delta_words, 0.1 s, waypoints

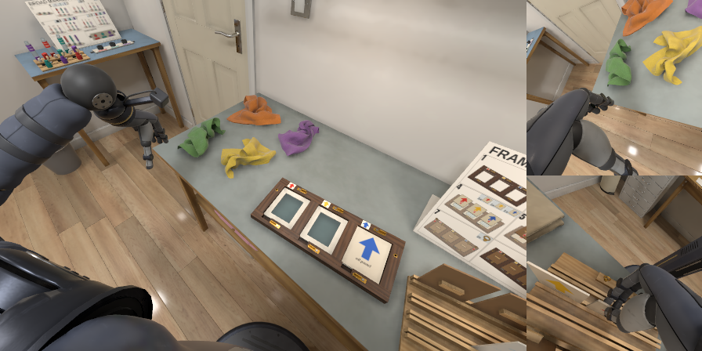R 508 475 -9, 22 97 10, -49 20 -85, 0, tips 15 39 124, 23 53 125, 6 53 125, -10 40 62, -21 39 56. L -280 385 423, 1 99 -15, 6 -15 -99, 96, tips 15 12 123, 21 -106 124, 4 -106 125, -13 -107 122, -28 -104 102. Base. Camera 612, 0 75 66, 100 0 0

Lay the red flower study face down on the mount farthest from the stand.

R left 3 up 39 near 1 tipaway 0t501513495i499494498m500493496r500500497l500501499 L left 1 away 1 tipaway 0 B500500500
